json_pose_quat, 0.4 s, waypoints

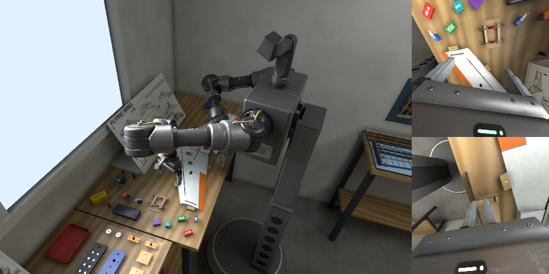R 268 -42 61, 0 0 -100, 99 15 0, 15. L 399 293 180, 0 0 -100, 97 -26 0, 110. Base. Camera -103 1012 1116, 33 -71 -62, -89 -45 4
{"right": {"position": [0.268, -0.042, 0.061], "rotation": [0.001, -0.650, -0.760, 0.000], "gripper": 0.015}, "left": {"position": [0.399, 0.293, 0.180], "rotation": [0.001, -0.793, -0.610, 0.000], "gripper": 0.110}, "base": [0.000, 0.000, 0.000]}

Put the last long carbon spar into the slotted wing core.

{"right": {"position": [0.249, -0.039, 0.050], "rotation": [0.001, -0.650, -0.760, 0.002]}, "left": {"position": [0.400, 0.293, 0.180], "rotation": [0.000, -0.791, -0.611, 0.003]}}
